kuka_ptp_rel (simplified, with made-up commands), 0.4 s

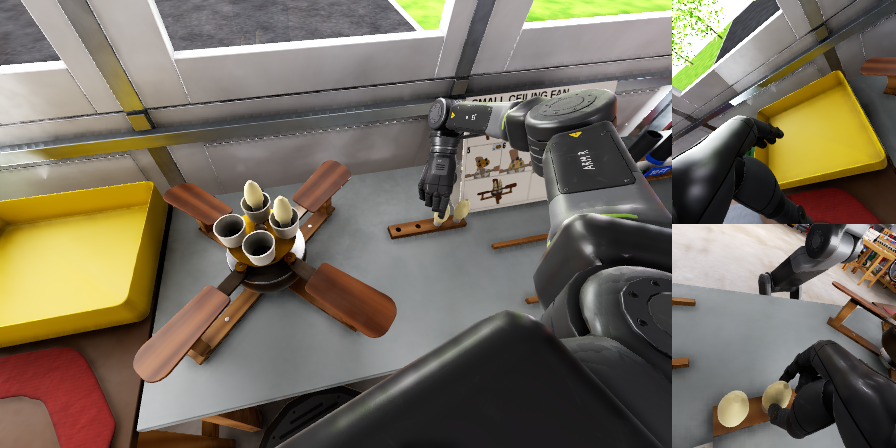R joints 81 55 -115 48 -55 99 44, 361 -503 74, -20 -15 -97, -61 79 1, 14, tips 15 27 124, 16 68 125, 6 44 71, -10 40 63, -21 40 56. L joints 117 77 -105 116 77 -69 42, 446 350 325, 0 0 -100, -100 0 0, 96, tips 15 12 123, 21 -106 124, 4 -106 125, -13 -107 122, -28 -104 102. Torso joints 357. Base. Head -28 52. Camera 61 -36 641, 54 -29 -79, -47 -88 0

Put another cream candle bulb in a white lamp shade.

R: PTP_REL {A1 8.53, A2 4.60, A3 0.97, A4 10.38, A5 -1.58, A6 4.16, A7 8.02}
R: GRIP(0.0)
R: SET_thumb({thumb_x 0.4, thumb_y 1.6, thumb_z -0.4})
R: SET_index({index_x 0.8, index_y -2.2, index_z -1.2})
R: SET_middle({middle_x 0.1, middle_y 0.1, middle_z -2.7})
R: SET_ring({ring_x 0.1, ring_y 0.0, ring_z -2.6})
R: SET_little({little_x -0.4, little_y -0.1, little_z -1.8})
